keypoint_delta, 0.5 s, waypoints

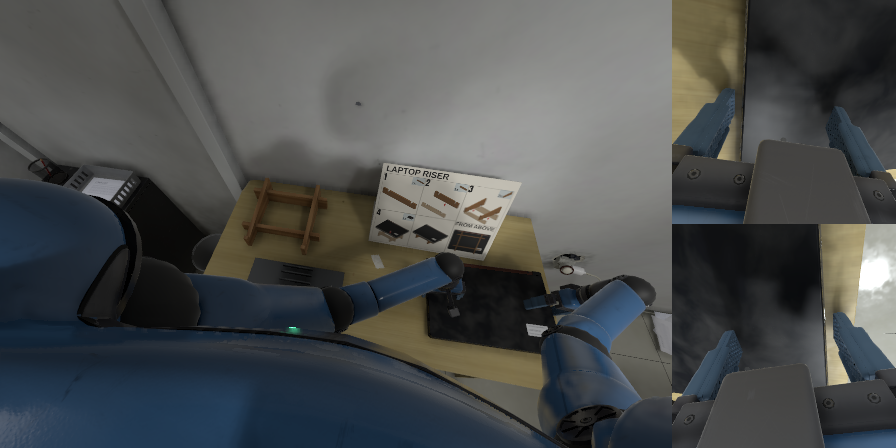R 655 818 176, -26 97 4, 96 26 -13, 94. L 340 818 221, 25 97 -4, 96 -26 -13, 94. Base. Camera 1603, 0 86 51, 100 0 0

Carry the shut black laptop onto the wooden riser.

R484506502501500500501500500 L516506498500500499500500499 B500500500
